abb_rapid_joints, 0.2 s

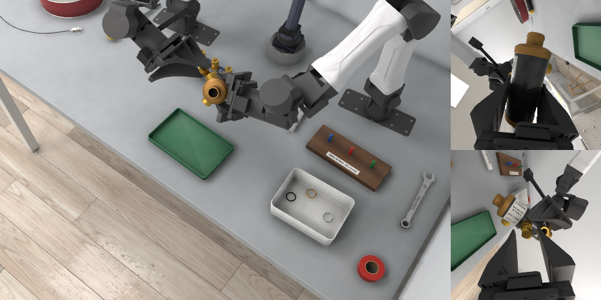R joints 14 -3 110 33 32 38, 335 -69 1004, 13 91 -40, -6 41 91, 42. L joints 27 6 119 -16 29 33, 343 -23 979, 1 -99 -15, 66 12 -75, 52. Camera 940 320 1836, -46 -25 -85, -50 86 2
T_ROB_R: MoveAbsJ [13.7,-3.1,110.3,32.6,31.6,38.4], vmax, fine, tool0;
T_ROB_R: g_MoveTo 42.1;
T_ROB_L: MoveAbsJ [26.8,5.6,119.1,-16.1,28.8,32.5], vmax, fine, tool0;
T_ROB_L: g_MoveTo 52.4;

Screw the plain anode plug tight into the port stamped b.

T_ROB_R: MoveAbsJ [15.6,-3.2,107.9,33.9,33.1,15.6], vmax, fine, tool0;
T_ROB_L: g_MoveTo 42.4;
